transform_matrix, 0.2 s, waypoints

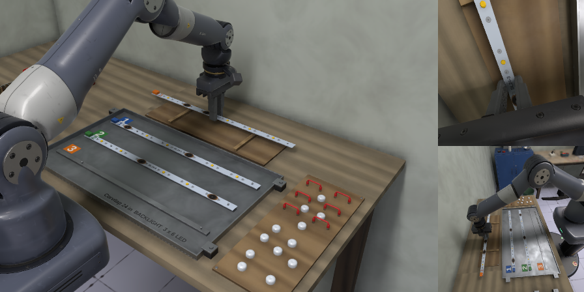R 683 67 24, 1 0 -100, -100 1 -1, 16. Base. Camera -195 -599 640, 67 50 -55, 60 -80 1
matrix: -0.009 -1.000 0.005 0.683 -1.000 0.009 0.005 0.067 -0.005 -0.005 -1.000 0.024; gripper: 0.016
base: 0.000 0.000 0.000

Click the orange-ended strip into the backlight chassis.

matrix: -0.011 -1.000 0.009 0.581 -1.000 0.011 0.004 0.065 -0.004 -0.009 -1.000 0.047; gripper: 0.000
